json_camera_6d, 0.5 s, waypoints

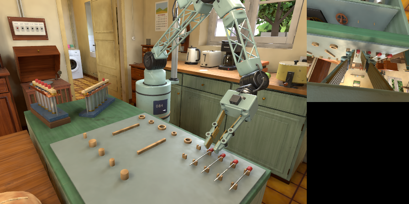R 227 159 687, -62 72 -31, 66 26 -71, 28. Base. Camera 426, 0 -94 -34
{"arm": {"position": [0.227, 0.159, 0.687], "rotation": [0.431, 0.640, 0.636, 0.658, 0.259, -0.707], "gripper": 0.028}, "base": [0.000, 0.000, 0.000]}

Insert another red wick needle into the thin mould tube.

{"arm": {"position": [0.227, 0.163, 0.688], "rotation": [0.431, 0.640, 0.636, 0.658, 0.259, -0.707], "gripper": 0.007}, "base": [0.000, 0.000, 0.000]}
